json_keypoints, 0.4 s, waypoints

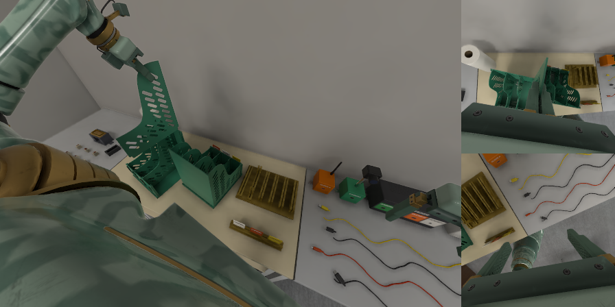R 406 -233 386, 0 0 -100, 0 -100 0, 110. L 346 556 540, 50 -1 -86, -2 -100 0, 2. Base. Head 36 48. Camera 87 47 739, 54 39 -74, 59 -81 0
{"right": {"points": [406.4, -233.5, 506.4, 406.3, -168.4, 386.4, 406.4, -298.4, 386.3]}, "left": {"points": [285.0, 556.9, 643.3, 345.3, 544.9, 539.6, 345.7, 567.1, 539.7]}, "base": [0.0, 0.0, 0.000], "head": [0.628, 0.838]}

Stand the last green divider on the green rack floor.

{"right": {"points": [406.9, -233.9, 506.2, 406.8, -168.9, 386.2, 406.8, -298.9, 386.2]}, "left": {"points": [284.3, 560.5, 489.7, 343.5, 548.3, 385.5, 344.1, 568.6, 385.4]}, "base": [0.0, 0.1, 0.000]}
